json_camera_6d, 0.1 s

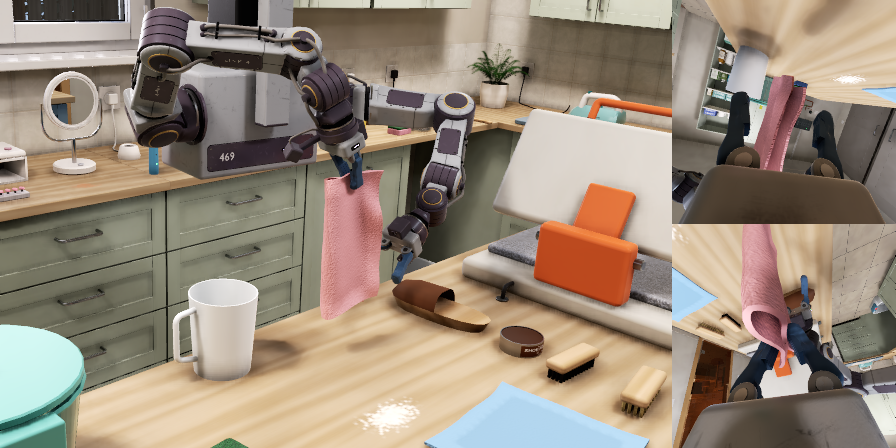R 27 -76 1357, 25 79 57, -63 -31 71, 4. L 80 83 1485, -60 65 -46, 76 31 -57, 72. Base. Camera 671, 6 -95 -31
{"right": {"position": [0.027, -0.076, 1.357], "rotation": [-0.735, 0.533, -0.420, -0.632, -0.313, 0.709], "gripper": 0.004}, "left": {"position": [0.080, 0.083, 1.485], "rotation": [0.227, 0.694, 0.683, 0.764, 0.308, -0.567], "gripper": 0.072}, "base": [0.000, 0.000, 0.000]}

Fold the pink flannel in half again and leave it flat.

{"right": {"position": [0.026, -0.083, 1.356], "rotation": [-0.734, 0.533, -0.420, -0.632, -0.313, 0.709], "gripper": 0.000}, "left": {"position": [0.082, 0.080, 1.479], "rotation": [0.256, 0.797, 0.547, 0.651, 0.276, -0.707], "gripper": 0.072}, "base": [0.000, 0.000, 0.000]}
